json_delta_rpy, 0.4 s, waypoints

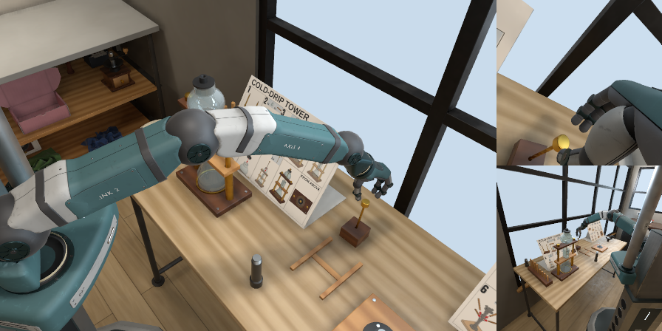R 716 402 184, 0 0 -100, 86 51 -1, 36, tips 15 21 124, 21 73 126, 4 72 125. Base. Camera 529 -365 993, -12 71 -70, 99 17 0

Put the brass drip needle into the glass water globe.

{"arm": {"position": {"x": 0.7, "y": 1.9, "z": -30.7}, "rotation": {"roll": 0.1, "pitch": -0.2, "yaw": 0.0}, "thumb": {"thumb_x": -0.1, "thumb_y": 0.1, "thumb_z": 0.0}, "index": {"index_x": 0.0, "index_y": -0.1, "index_z": 0.0}, "middle": {"middle_x": 0.0, "middle_y": 0.4, "middle_z": 0.0}}}
